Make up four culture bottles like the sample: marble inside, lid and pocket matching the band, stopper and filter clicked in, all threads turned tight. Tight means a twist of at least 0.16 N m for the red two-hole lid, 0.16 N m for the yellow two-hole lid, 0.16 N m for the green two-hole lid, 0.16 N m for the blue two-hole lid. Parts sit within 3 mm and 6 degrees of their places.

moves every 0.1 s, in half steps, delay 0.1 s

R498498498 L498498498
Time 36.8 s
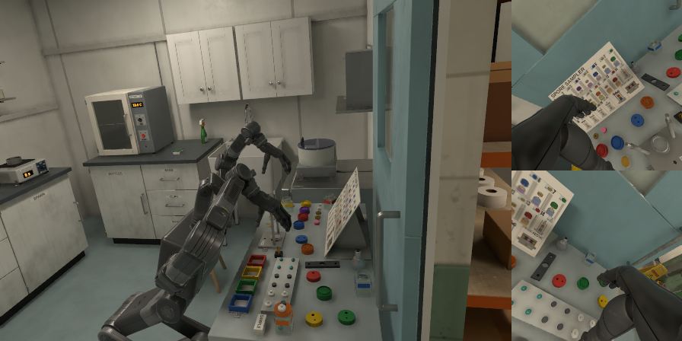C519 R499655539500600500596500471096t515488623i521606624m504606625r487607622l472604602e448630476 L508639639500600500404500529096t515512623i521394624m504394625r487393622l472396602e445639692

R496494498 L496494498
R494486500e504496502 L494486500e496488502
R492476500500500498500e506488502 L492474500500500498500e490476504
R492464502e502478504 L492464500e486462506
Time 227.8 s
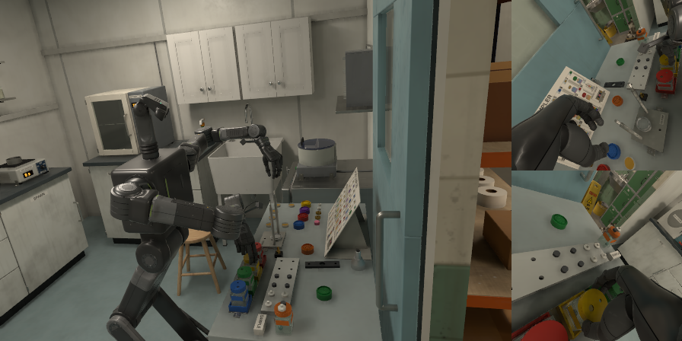C519 R474697558500600500530499405051t515514624i524580626m506580625r490543556l478542551e462632507 L504645647500600500441500580027t515474625i524433625m506432625r490460566l479461560e423603701

R498498496500452500500t500491500i500507500m500508500r500500503l500499501
R498498496500420500500t500493500i499505500m501506500r500498506l501498505
R500498498500398500500t500496500m501503500r500496506l500498504e509442460
R500498498500386500500m500499500r500498505l501498504
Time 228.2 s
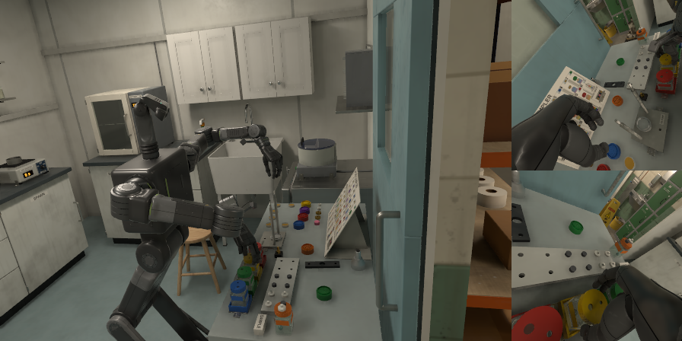C519 R474697558501600500558499418065t515507624i524586626m506587625r490543558l479541552e463628504 L504645647500600500441500580027t515474625i524433625m506432625r490460566l479461560e423603701

R500498498500384502500t500501500m500499500r500500503l500499505e501426442
R498500500500384502500r500501503e495426438
R498498500500384500500r500500502
R498498500500382500500r500500502e481432432
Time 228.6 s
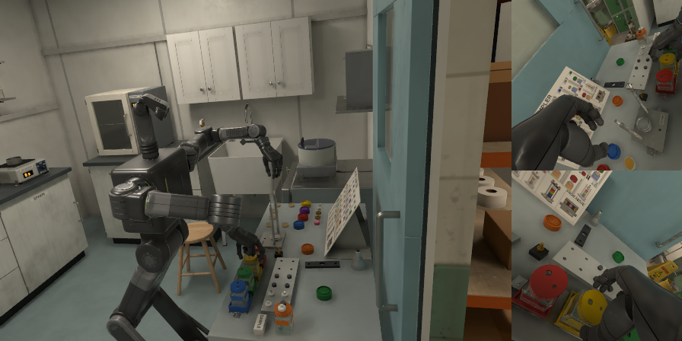C519 R474697558500600499599500483065t515507624i523586626m506587625r490541564l479539558e463614493 L504645647500600500441500580027t515474625i524433625m506432625r490460566l479461560e423603701

R498498498500384500500r500499501e479432442
R500498498502384500500e481424462
R500498500502384502500
R502498500500386502500
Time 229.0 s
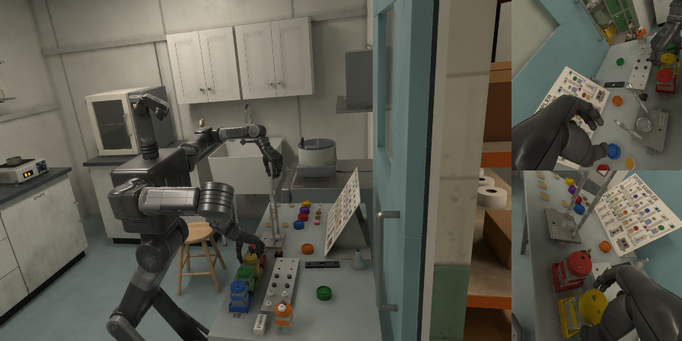C519 R473697558501600499580500560064t515507624i523586626m506587625r490540566l479539559e460600481 L504645647500600500441500580027t515474625i524433625m506432625r490460566l479461560e423603701

R502496500500384502500
R502496500502384502500
R500496500502384502500e515482562
R498498500502384502500e517520544
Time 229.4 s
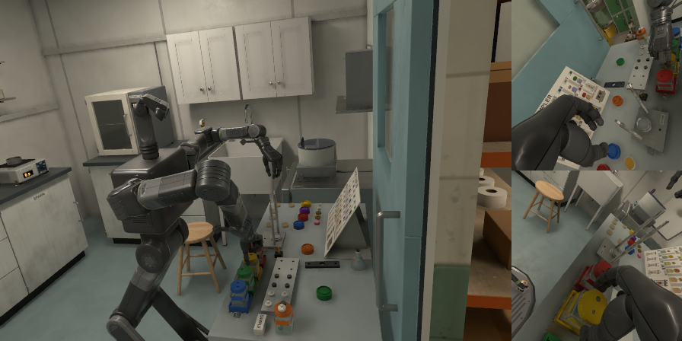C519 R473697558501600499512501599064t515507624i523586626m506587625r490540566l479539559e460587489 L504645647500600500441500580027t515474625i524433625m506432625r490460566l479461560e423603701

R496500496500384502500e517548526
R496500496500384500500e518570518
R496498496498384500500e518584522
R498500496498384500500e513590530
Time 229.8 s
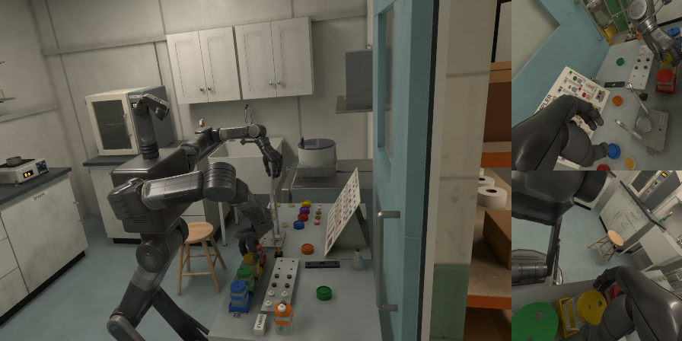C519 R473697559501600501437500578064t515507624i523586626m506587625r490540566l479539559e463595495 L504645647500600500441500580027t515474625i524433625m506432625r490460566l479461560e423603701

R498500496498384500500e511592542
R498498498498384500500e505584548
R498498498498386500500e501580552
R498498498498402500500e497568544
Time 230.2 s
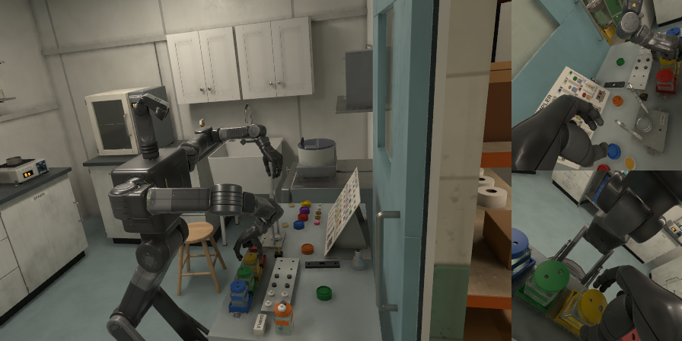C519 R473697558501600500400501509064t515507624i523586626m506587625r490540566l479539559e465612501 L504645647500600500441500580027t515474625i524433625m506432625r490460566l479461560e423603701

R496498500498424500500e495552534
R496498500500456500500
R496498500500482500500
R498498498500496500500
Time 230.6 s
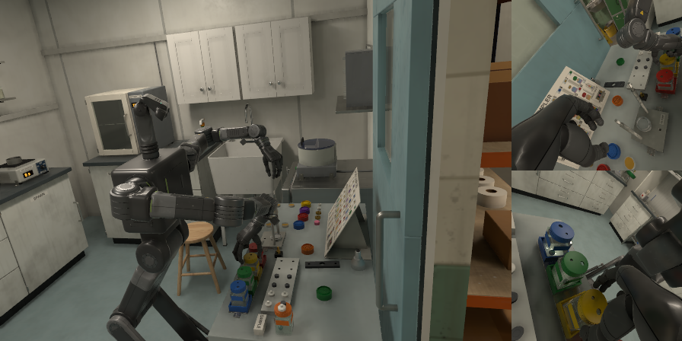C519 R473697558500600500410500456064t515507624i523586626m506587625r490540566l479539559e464622507 L504645647500600500441500580027t515474625i524433625m506432625r490460566l479461560e423603701

hold
hold
R498498500
Re506472516
Re508448524
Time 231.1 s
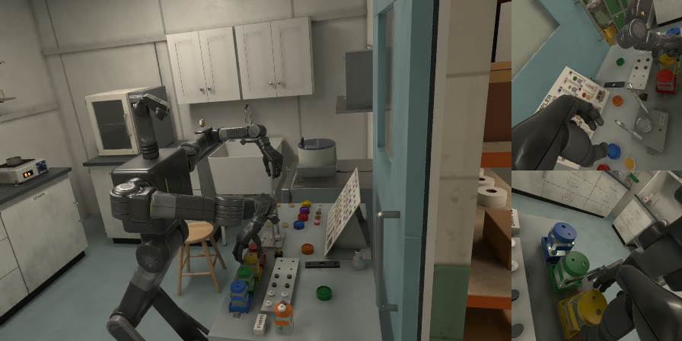C519 R473697558500600500411500455064t515507624i523586626m506587625r490540566l479539559e464622508 L504645647500600500441500580027t515474625i524433625m506432625r490460566l479461560e423603701

Re507440530
Re505444536
Rt500503500i500498500m500497500e501452530
R500498498500502500500t500505500i500496500m500495500
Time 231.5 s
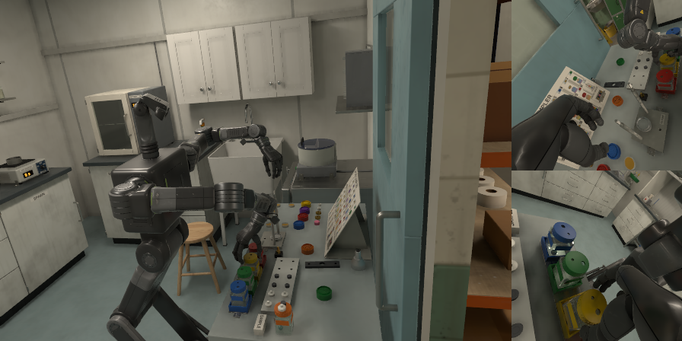C519 R473697558500600500411500455064t515507624i523586626m506587625r490540566l479539559e466612513 L504645647500600500441500580027t515474625i524433625m506432625r490460566l479461560e423603701

R498496498500504502500t500505500m500495500
R498498498t500505500i500496500m500495500
Rt500504500i500495500m500495500
Rt500504500m500495500
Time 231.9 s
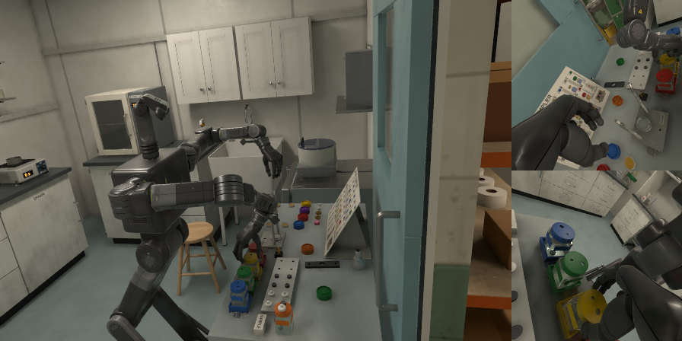C519 R473697558500600500410500456055t515512624i523583626m506581625r490540566l479539559e466609515 L504645647500600500441500580027t515474625i524433625m506432625r490460566l479461560e423603701

Rt500499500i500495500m500498500
Ri500499500
R500498498500508500500t501513498i500494499m500494498r500500499l500500499e500514492
R500498498500532500500t502526495i499490498m500489497r500500497l501500497e499532466
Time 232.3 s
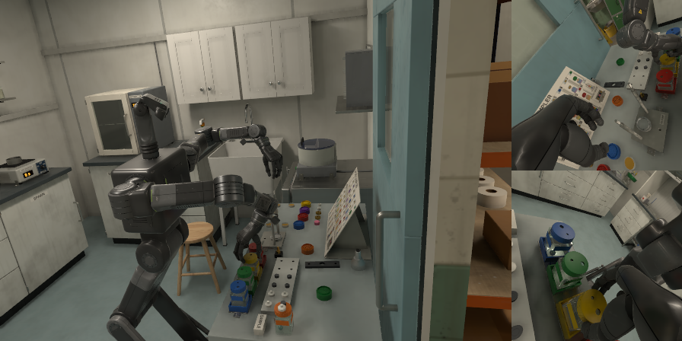C519 R473697558500600500410499456052t515512624i523578626m506579626r490540566l479539559e466609515 L504645647500600500441500580027t515474625i524433625m506432625r490460566l479461560e423603701

R498500498500560498500t503534492i499485497m500485496e495554436
R498500498500590498500t503531493r500500497
R498500498502610500500t503532492i498483497m499483495r500500497l501500497
R498498498502620500500i498484497
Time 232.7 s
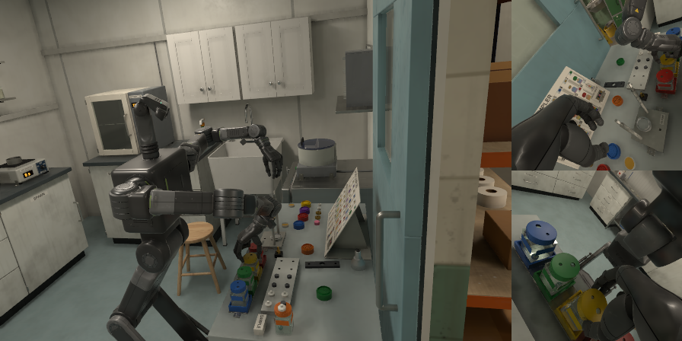C519 R473697558500600499400500492047t515515624i524577625m507578625r490540563l479539557e465616504 L504645647500600500441500580027t515474625i524433625m506432625r490460566l479461560e423603701

R498498500500622500500r500500497e476488401
R498498500500622500500m500484496r500500497l500500498
R500500500500622498500
R500500500502622498500
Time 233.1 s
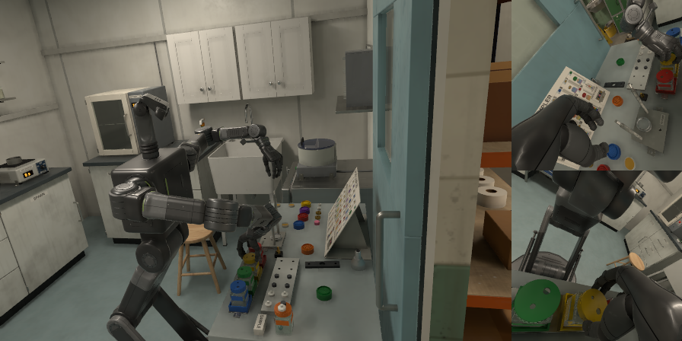C519 R473697558500600499426501567047t514515624i524577625m506577625r491540560l480539554e461615484 L504645647500600500441500580027t515474625i524433625m506432625r490460566l479461560e423602701

R500498500502618498500t504532492r499501498l500501499
R498500502502604500500
R496498504502586502500
R498496502502564502500r500501499l500501499e516386602
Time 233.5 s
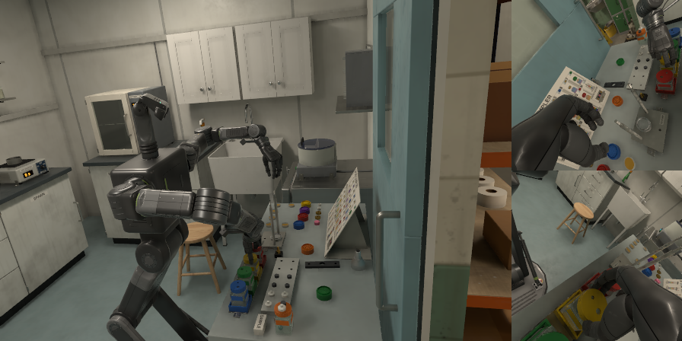C519 R473697558500600499496501600047t515515624i524577625m506577625r490540557l479540552e458600478 L504645647500600500441500580027t515474625i524433625m506432625r490460566l479461560e423602701

R502498500500546500500e508438574
R504500496500538498500e503474536
R502498496500534498500r500502499l500501499e502488520
R500498498500538498500e502496512
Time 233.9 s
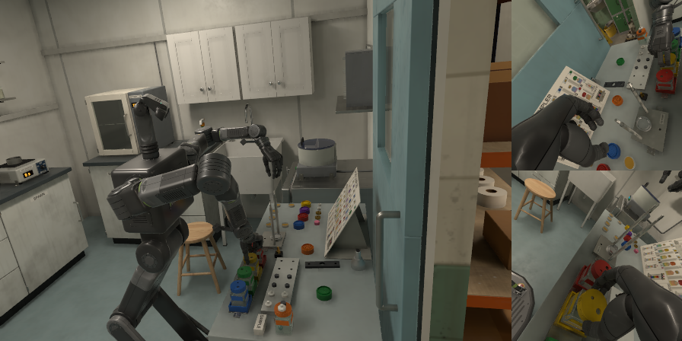C519 R473697558499600500532500595047t515515624i524577625m506577625r490541557l478541551e460585492 L504645647500600500440500580027t515474625i524433625m506432625r490460566l479461560e423603701

R502498502500562498500e504506508
R502498502500588498500e508526502
R500500500500608500500e512564488
R500500500500616500500e514608478
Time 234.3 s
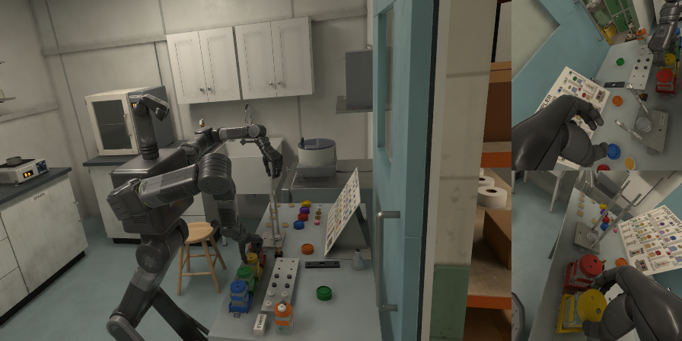C519 R474697558500600500567500574047t515515624i524577625m506577625r490543556l478542551e461586493 L504645647500600500441500580027t515474625i524433625m506432625r490460566l479461560e423603701

R500500498500620500500e510648476
R500500496500622500500e500676490
R500500496500624500500e496662524
R500500498500622498500
